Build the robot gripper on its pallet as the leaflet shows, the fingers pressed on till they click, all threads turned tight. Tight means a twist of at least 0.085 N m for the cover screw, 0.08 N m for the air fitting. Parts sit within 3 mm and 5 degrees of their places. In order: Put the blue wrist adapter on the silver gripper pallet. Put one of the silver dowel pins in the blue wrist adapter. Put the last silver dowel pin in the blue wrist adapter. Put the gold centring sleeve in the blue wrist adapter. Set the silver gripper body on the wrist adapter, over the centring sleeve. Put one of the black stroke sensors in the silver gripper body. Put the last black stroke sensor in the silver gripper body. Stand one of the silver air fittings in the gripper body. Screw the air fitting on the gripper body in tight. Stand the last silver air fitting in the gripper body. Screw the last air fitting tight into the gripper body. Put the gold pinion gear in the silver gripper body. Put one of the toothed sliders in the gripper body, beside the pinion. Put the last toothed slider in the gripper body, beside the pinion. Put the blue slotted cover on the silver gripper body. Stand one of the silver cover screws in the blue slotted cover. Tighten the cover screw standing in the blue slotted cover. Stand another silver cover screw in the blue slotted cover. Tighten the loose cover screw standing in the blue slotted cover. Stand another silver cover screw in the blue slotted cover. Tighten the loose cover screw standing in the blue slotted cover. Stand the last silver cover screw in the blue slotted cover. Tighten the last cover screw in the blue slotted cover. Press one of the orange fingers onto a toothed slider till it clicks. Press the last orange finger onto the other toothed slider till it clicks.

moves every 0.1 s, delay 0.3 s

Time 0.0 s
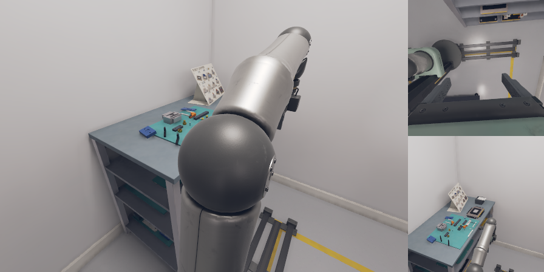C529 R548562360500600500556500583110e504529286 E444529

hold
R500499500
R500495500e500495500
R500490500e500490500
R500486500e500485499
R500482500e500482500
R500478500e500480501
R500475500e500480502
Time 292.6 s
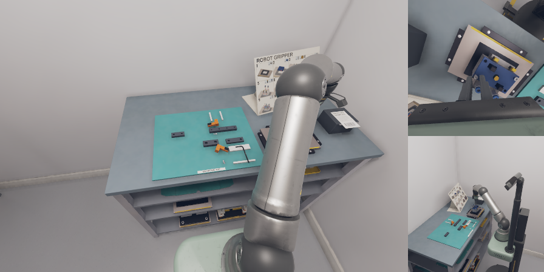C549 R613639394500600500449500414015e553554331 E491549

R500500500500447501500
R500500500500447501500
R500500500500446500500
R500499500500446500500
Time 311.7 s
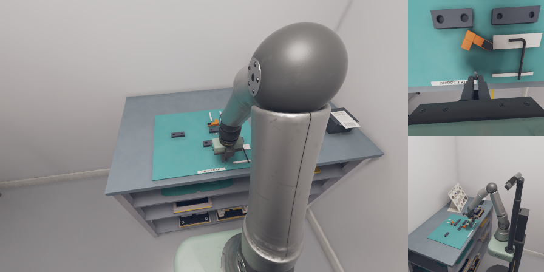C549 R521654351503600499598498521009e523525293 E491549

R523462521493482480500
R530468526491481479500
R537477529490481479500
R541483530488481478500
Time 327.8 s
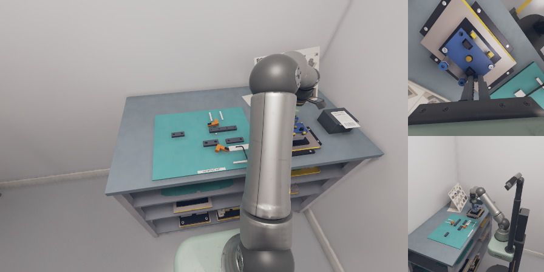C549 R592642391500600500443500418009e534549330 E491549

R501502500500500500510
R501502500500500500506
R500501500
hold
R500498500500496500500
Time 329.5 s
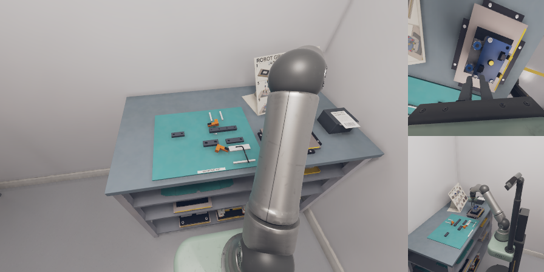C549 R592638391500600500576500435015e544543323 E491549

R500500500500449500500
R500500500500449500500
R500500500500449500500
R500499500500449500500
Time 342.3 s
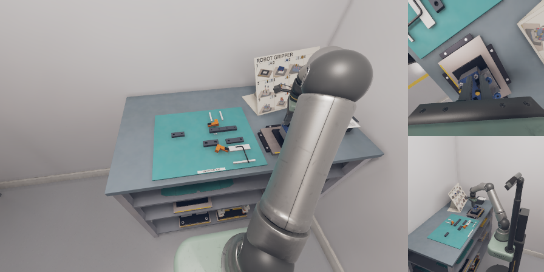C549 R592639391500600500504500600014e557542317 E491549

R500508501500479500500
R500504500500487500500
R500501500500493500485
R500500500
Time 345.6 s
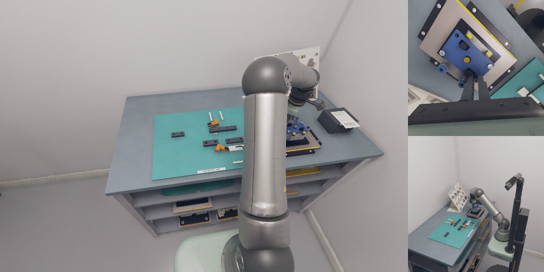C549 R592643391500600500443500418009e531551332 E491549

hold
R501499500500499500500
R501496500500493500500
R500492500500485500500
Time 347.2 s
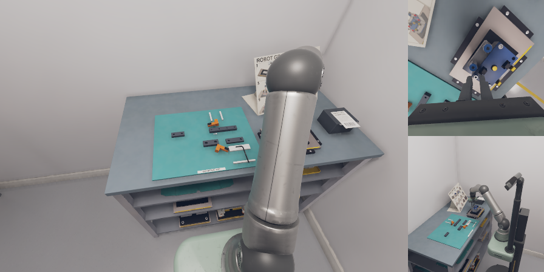C549 R592639391500600500592500460015e543544323 E491549

R500500500500449500500
R500500500500450500500
R500500500499449500500
R500499500500449500500
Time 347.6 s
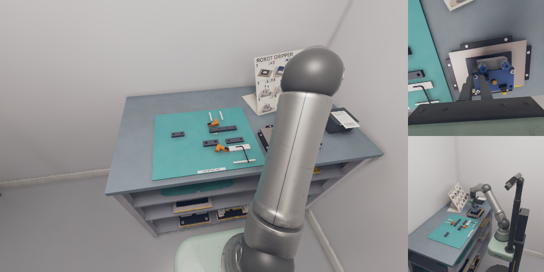C549 R592639391500600500596500527015e549542320 E491549

R500500500500449500500
R500500499500449500500
R500504500500451500500
R500507500500455500500e509502499
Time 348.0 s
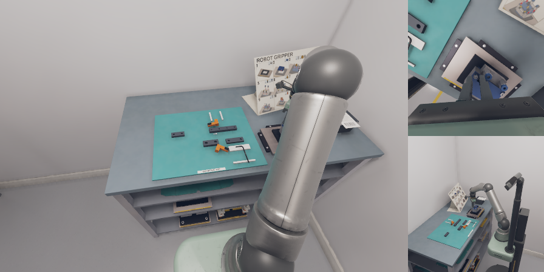C549 R592639391500600500549500587015e555542318 E491549

R500510500500464500500e507503501
R500510500500474500500
R500506500500483500500
R500502500500490500485
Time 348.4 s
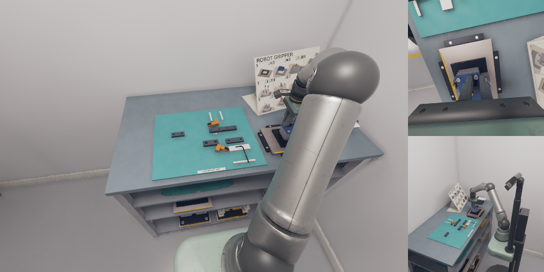C549 R592641391500600500480500598015e559542317 E491549

hold
hold
R500500500500500500500
R500500500500503500500
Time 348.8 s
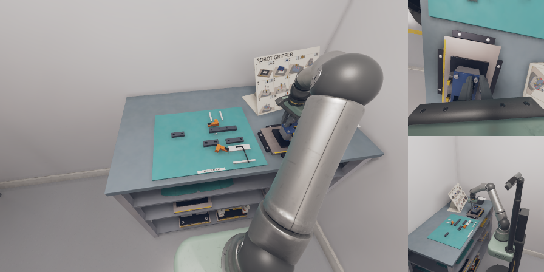C549 R592643391500600500458500591009e560543317 E491549

R500500500500518500500
R500501500500536500500
R500501500500548500500
R500501500500554500500
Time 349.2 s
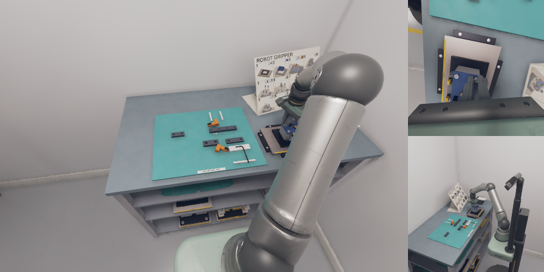C549 R592643391500600500469500595009e560543317 E491549

R500501500500557500500
R500501500500558500500
R500501500500557500500
R500501500500557500500
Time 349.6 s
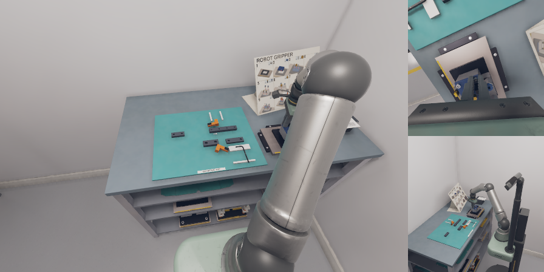C549 R592643391500600500536500593008e554543319 E491549

R500501500499557500500e483504510
R500501500499557500500
R500501500500557500500
R500502500500558500500
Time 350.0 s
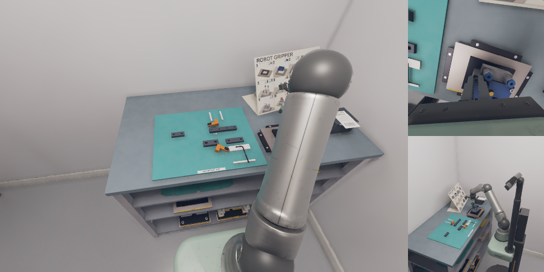C549 R592643391500600500598500521009e548544323 E491549

R500502500499558500500
R500502500499557500500
R500502500500557499500
R500502500500557499500
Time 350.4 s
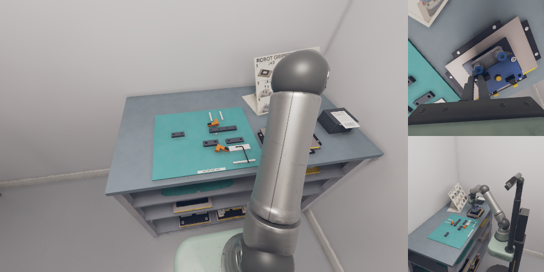C549 R592643391500600500584500446009e542546326 E491549

R500502500500557500500e483509510
R500502500500557500500
R500502500500551500500
R500502500500543500500
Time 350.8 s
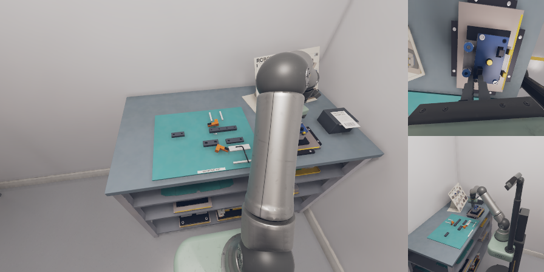C549 R592643391500600500513500401008e535549330 E491549

R500502500500525500500
R500502500500508500500
hold
hold
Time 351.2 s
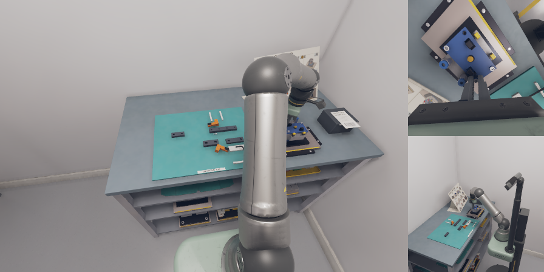C549 R592643391500600500444500417008e531552333 E491549

R500502500499500500510
R500502500500500500506
R500501500500499500500
hold
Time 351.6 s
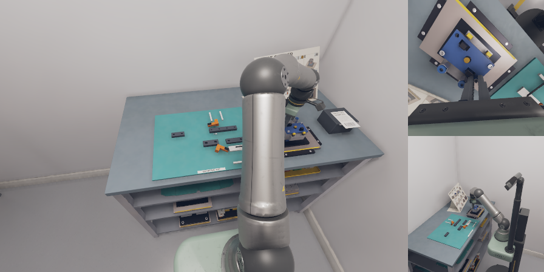C549 R592644391500600500442500418018e530552333 E491549

R500498500500496500500
R500494500500490500500
R501491500500479500500
R501491500500466500500
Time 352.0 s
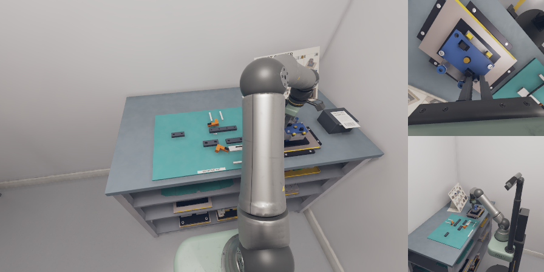C549 R592643391500600500445500417014e531552333 E491549

R500492500500457500500
R500495500500452500500
R500498500500449500500e511494493
R500500500500449500500
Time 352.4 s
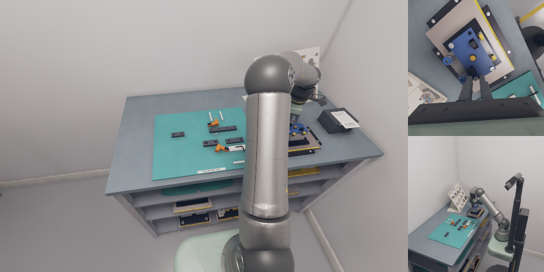C549 R592640391500600500480500402014e534548329 E491549

R499500500500449500500
R500500500500449500500
R500500500500449500500
R500499500500449500500
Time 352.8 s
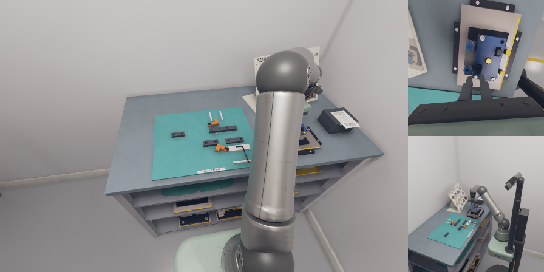C549 R592639391500600500562500422014e539545326 E491549

R500500500500449500500
R500500500499449500500
R500500500499449500500
R500500500500449500500
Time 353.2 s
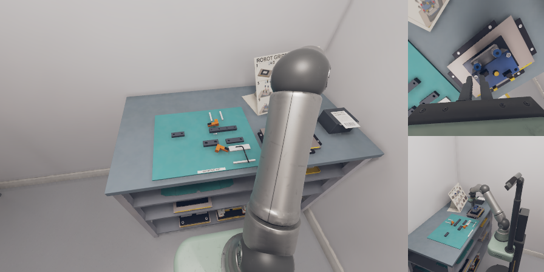C549 R592639391500600500599500488014e545543322 E491549

R500500500500450500500e509498495
R500500500500449500500
R500500500500449500500
R501500500500449500500
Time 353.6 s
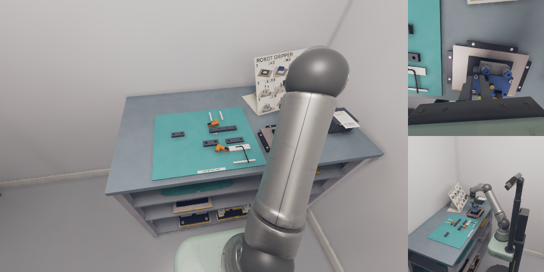C549 R592639391500600500579500561014e550542320 E491549

R500502500500450501500
R500505500500452501500
R500508500500458500500
R499510500500469500500
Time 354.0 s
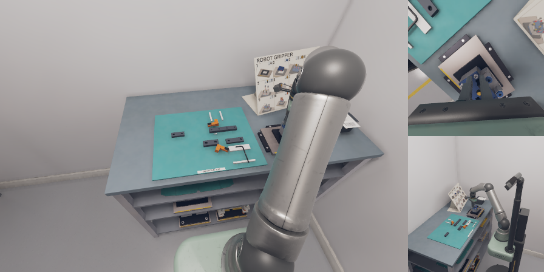C549 R592639391500600500513500599014e556542317 E491549

R500509500500479500500
R500505500500487500500
R500501500501493500485
hold
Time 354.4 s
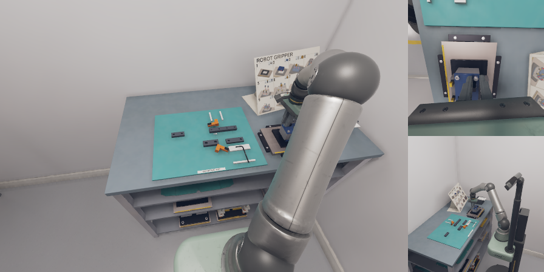C549 R592643391500600499467500594014e560543317 E491549

R500499500500500500500
hold
R500499500500510500500
R500500500500528500500
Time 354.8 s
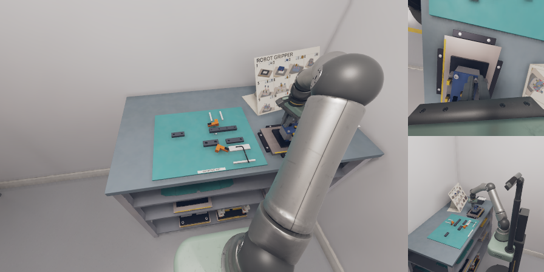C549 R592644391500600500458500591009e560543317 E491549

R500500500500542500500
R500500500500551500500e484500508
R501500500500556500500
R501500500500557500500
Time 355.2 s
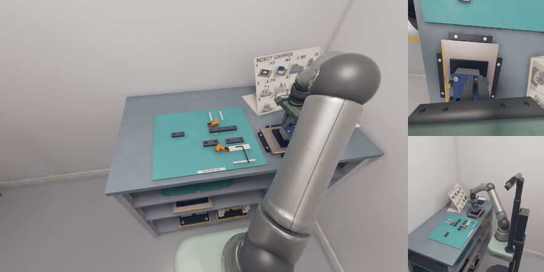C549 R592644391500600500485500599009e558543318 E491549

R501500500499558500500
R500501500499558500500
R500501500499557499500
R500501499500557499500
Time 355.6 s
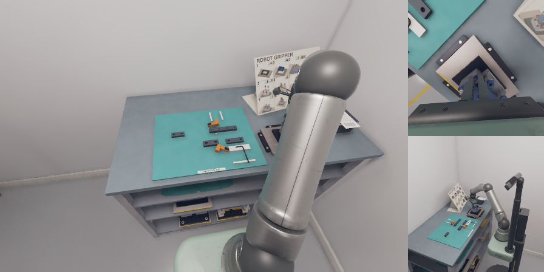C549 R592644391499600500573500569009e551544321 E491549

R500501499500557500500
R500501499500558500500
R500501500499557500500
R500501500499557500500e483508510
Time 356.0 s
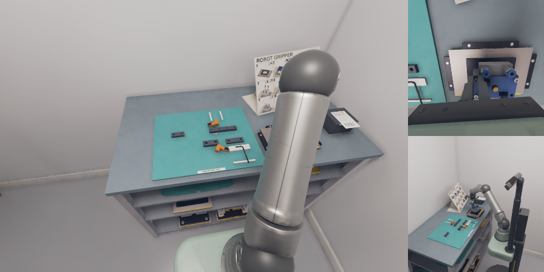C549 R592644391500600500600500499009e545545324 E491549

R500501500500557500500
R500501500500558500500
R500501500500558500500
R500501500500557500500
